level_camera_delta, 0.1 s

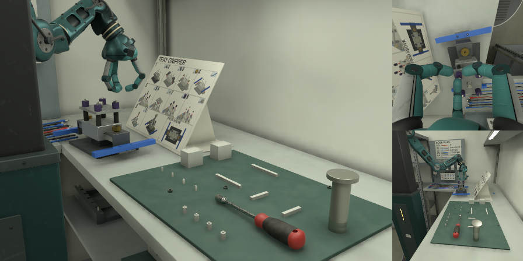R -216 176 1099, 0 100 0, -100 0 -1, 21, tips 0 -19 136, 16 9 136, -16 9 137. Base. Camera 361, 0 26 97, 100 0 0

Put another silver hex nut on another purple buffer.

R535501452499504501501t500500500i500500500m500500500 B500500500
